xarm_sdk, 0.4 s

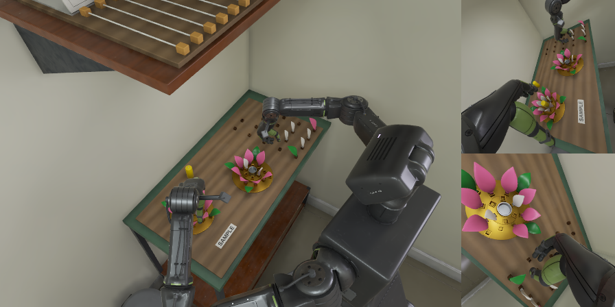R 535 -290 132, -41 -41 -82, 81 25 -53, 20, tips 15 29 124, 24 64 125, 7 64 125, -10 40 66, -21 39 60. L 461 202 311, 0 0 -100, -70 72 0, 96, tips 15 12 123, 21 -106 124, 4 -106 125, -13 -107 122, -28 -104 102. Base. Camera 15 488 1192, 45 -44 -78, -73 -68 -4
right.set_servo_cartesian([535.5, -290.2, 131.8, -146.8, 12.9, 115.7])
right.set_gripper_position(176)
right.move_thumb(15.1, 29.5, 124.1)
right.move_index(23.6, 64.2, 125.4)
right.move_middle(6.6, 64.5, 125.1)
right.move_ring(-9.9, 40.3, 66.3)
right.move_little(-21.3, 38.9, 59.8)
left.set_servo_cartesian([460.7, 201.9, 310.6, 179.9, -0.1, -135.7])
left.set_gripper_position(850)
left.move_thumb(15.1, 12.0, 123.1)
left.move_index(21.1, -105.6, 124.2)
left.move_middle(4.0, -106.2, 125.3)
left.move_ring(-12.5, -106.9, 121.5)
left.move_little(-28.1, -104.4, 102.2)
base.move(0.0, 0.0, 0.0)

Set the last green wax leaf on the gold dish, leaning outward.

right.set_servo_cartesian([516.0, -343.1, 85.1, -135.3, 19.3, 123.9])
right.move_thumb(15.2, 29.2, 124.1)
right.move_index(23.6, 64.7, 125.5)
right.move_middle(6.5, 64.6, 125.1)
right.move_ring(-10.0, 40.2, 65.6)
right.move_little(-21.0, 38.9, 59.7)
left.set_servo_cartesian([460.8, 201.7, 310.5, 179.9, -0.1, -135.7])
left.move_thumb(15.0, 11.9, 123.1)
base.move(0.1, -0.2, 0.0)
